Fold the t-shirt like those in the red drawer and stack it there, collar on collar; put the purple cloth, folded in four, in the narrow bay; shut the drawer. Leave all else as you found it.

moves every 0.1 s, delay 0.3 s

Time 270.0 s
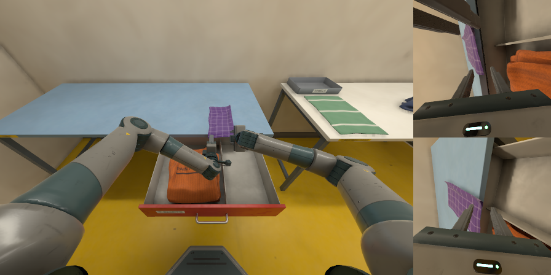C546 R539649398495567574499574433052e616604306 L508654396506529596500596471050e435584337 E500545

R498506515 L498499512507500500500e498518494
R498504516 L498499513
R499503516 L498498515504500500500
R499502515 L499497515
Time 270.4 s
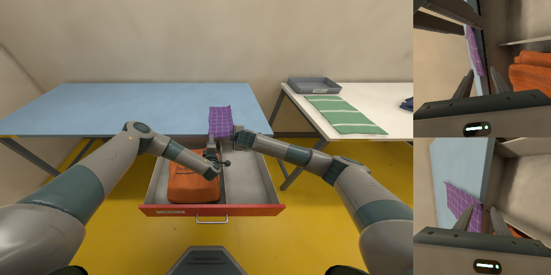C546 R539653402495567574499574433052e614605307 L508654400506522597500598478050e436588336 E500545

R500501514 L500497514
R499500511 L500497511
R499499508 L499498508
R499499504
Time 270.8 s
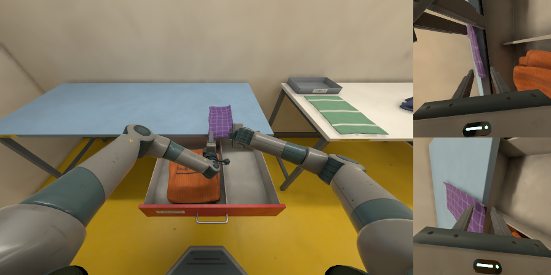C546 R539654407495567574499574433052e612605309 L508654404505518598500598482050e436591335 E500545

hold
L499498500
hold
hold
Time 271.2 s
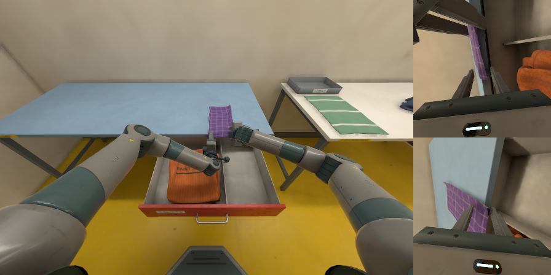C546 R539654410495567574499574433052e611605310 L508654407506517598500598483050e437591335 E500545

hold
R499497498 L499496499
R499494497 L499492499
R500492496e502494502 L499489498
R500492496 L499488498
R500494496
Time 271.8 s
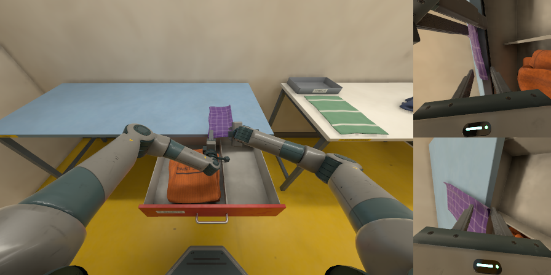C546 R539654410495567574499574433052e611605310 L508653407506517598500598483050e436590335 E500545

L500494499
hold
hold
hold
